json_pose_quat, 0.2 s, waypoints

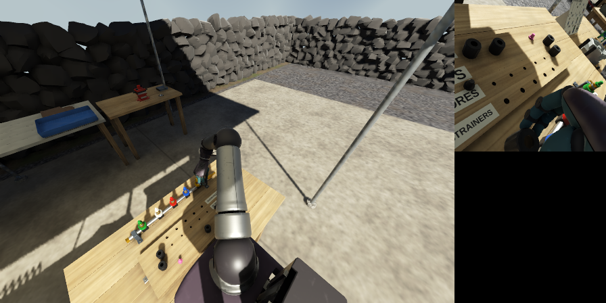R 498 -225 115, 0 1 -100, -39 92 1, 26, tips 15 26 124, 24 66 125, 6 67 125, -9 40 59, -21 40 53. Base. Camera 1 92 887, 51 -53 -68, -72 -69 0
{"arm": {"position": [0.498, -0.225, 0.115], "rotation": [0.001, -0.197, 0.980, 0.003], "gripper": 0.026, "thumb": [0.015, 0.026, 0.124], "index": [0.024, 0.066, 0.125], "middle": [0.006, 0.067, 0.125], "ring": [-0.009, 0.040, 0.059], "little": [-0.021, 0.040, 0.053]}, "base": [0.000, 0.000, 0.000]}

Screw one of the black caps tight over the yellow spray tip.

{"arm": {"position": [0.549, -0.213, 0.130], "rotation": [0.000, -0.319, 0.948, 0.004], "gripper": 0.012, "thumb": [0.017, 0.042, 0.120], "index": [0.023, 0.059, 0.123], "middle": [0.005, 0.059, 0.122], "ring": [-0.010, 0.041, 0.057], "little": [-0.021, 0.041, 0.052]}}
